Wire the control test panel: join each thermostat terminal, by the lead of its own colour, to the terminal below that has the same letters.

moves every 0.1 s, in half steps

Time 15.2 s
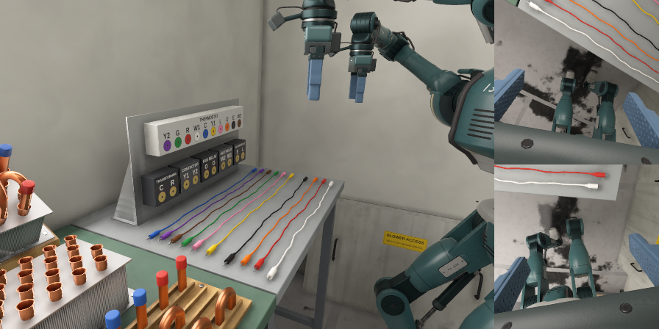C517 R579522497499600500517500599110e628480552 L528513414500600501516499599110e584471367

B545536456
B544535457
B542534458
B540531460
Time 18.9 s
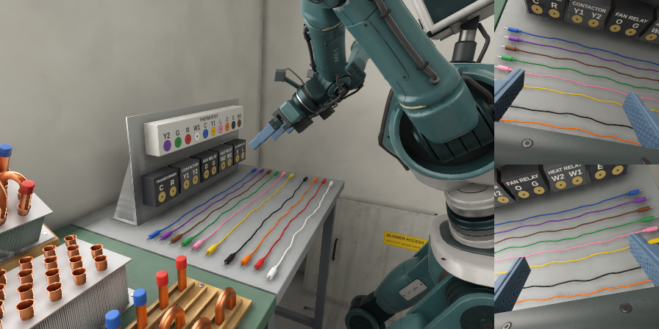C517 R532542487437571531544500590110e601477531 L507542436437571531544500590110e522468356

hold
R498500501500500500460 L500500500500500500460
R496504505500504500460 L493504497498496501460
R495510514500508500460 L486510495498492501460
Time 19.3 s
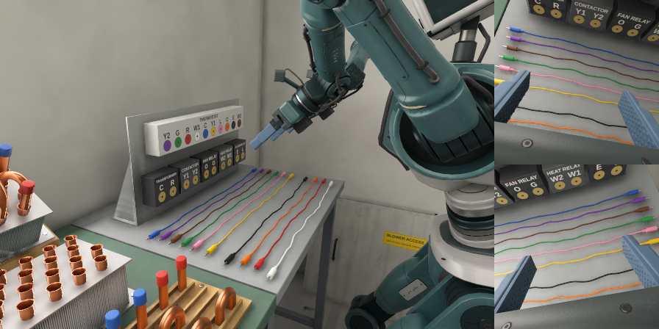C517 R532543488437571532546500589091e600477531 L506543435436571530542500591094e522468356

R492518523500516500460 L475520493500486500460
R487526534500524500460 L466526490500478500460
R484536543502530499460 L456534487500470500460
R480540551500536500460 L449540485500466500460
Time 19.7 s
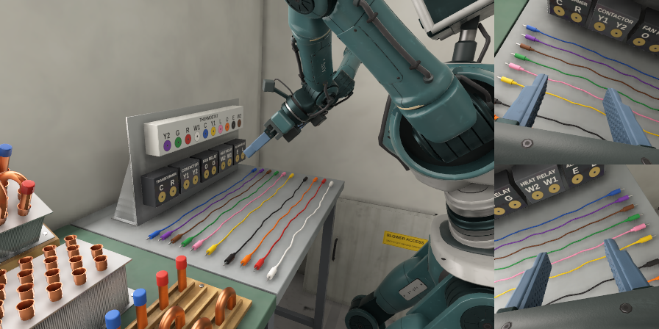C517 R529548494443571542559500581060e596480530 L499548433432571520529500596063e519470361

R480542554500538500461 L445544483500464500461e466538532
R480544554500538500500 L445544483501464502500e462548525
R480544554501538502500 L445544483501464502500e461558521
R482544553500538500500 L445542483500464500500e467554519
